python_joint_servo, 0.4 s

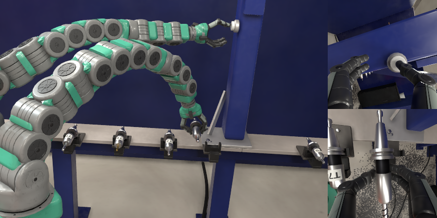R joints -17 21 3 13 -11 14 52, 853 -61 137, 38 0 -93, 75 -58 31, 26, tips 0 -21 145, 12 21 146, -12 22 146. L joints -24 20 12 9 109 6 39, 1045 18 533, 94 -33 0, -11 -32 94, 60, tips 0 39 145, 12 -38 147, -12 -38 146. Camera -196 -1171 899, 56 72 -40, 80 -59 5
right.servo_j([-0.297, 0.362, 0.059, 0.234, -0.188, 0.249, 0.916])
right.gripper.move(0.026)
right.move_thumb(0.000, -0.021, 0.145)
right.move_index(0.012, 0.021, 0.146)
right.move_middle(-0.012, 0.022, 0.146)
left.servo_j([-0.427, 0.351, 0.211, 0.159, 1.896, 0.099, 0.672])
left.gripper.move(0.060)
left.move_thumb(0.000, 0.039, 0.145)
left.move_index(0.012, -0.038, 0.147)
left.move_middle(-0.012, -0.038, 0.146)

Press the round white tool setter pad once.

right.servo_j([-0.298, 0.362, 0.060, 0.234, -0.187, 0.250, 0.915])
right.gripper.move(0.011)
right.move_thumb(0.000, 0.006, 0.132)
right.move_index(0.012, -0.003, 0.136)
right.move_middle(-0.012, -0.002, 0.136)
left.servo_j([-0.389, 0.359, 0.179, 0.152, 1.895, 0.095, 0.712])
